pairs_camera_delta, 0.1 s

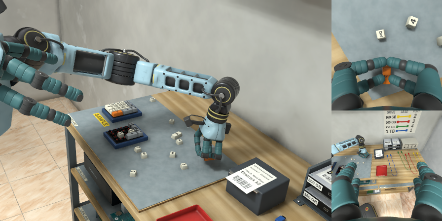R -156 -34 555, 76 26 60, 46 45 -77, 112, tips 19 -66 131, 19 66 131, -19 66 131, -19 -66 131. L 110 138 1168, -24 87 44, -15 -48 86, 0, tips 19 7 108, 19 -7 108, -19 -11 109, -19 11 109. Base. Camera 705, 5 -88 -48

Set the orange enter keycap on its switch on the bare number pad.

R: position x=+0 y=+0 z=+0 | L: position x=-14 y=-12 z=+2 rotation rx=-0.4 ry=+7.1 rz=+3.9 thumb thumb_x=+0 thumb_y=-1 thumb_z=-1 index index_x=+0 index_y=+1 index_z=-1 middle middle_x=+0 middle_y=+2 middle_z=-1 ring ring_x=+0 ring_y=-2 ring_z=-1 | base forward=+0 left=+0 turn_left=+0.0
